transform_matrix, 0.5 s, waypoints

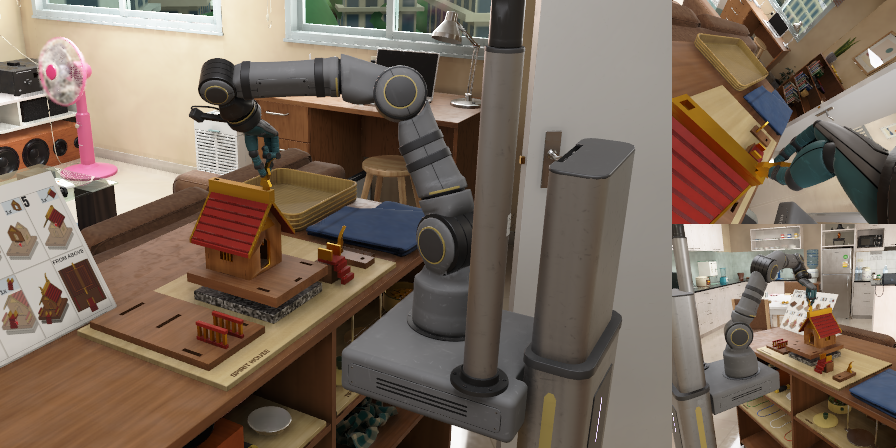R 445 13 284, -9 -2 -100, -9 -100 3, 0, tips 13 31 104, 15 47 105, 5 37 56. Base. Camera -419 1183 728, 48 -80 -36, -86 -52 0
matrix: 0.992 -0.088 -0.092 0.445 -0.090 -0.996 -0.020 0.013 -0.090 0.029 -0.996 0.284; gripper: 0.000; thumb: 0.013 0.031 0.104; index: 0.015 0.047 0.105; middle: 0.005 0.037 0.056
base: 0.000 0.000 0.000

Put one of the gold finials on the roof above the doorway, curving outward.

matrix: 0.992 -0.086 -0.092 0.445 -0.089 -0.996 -0.019 0.013 -0.090 0.027 -0.996 0.274; thumb: 0.014 0.034 0.103; index: 0.015 0.044 0.104
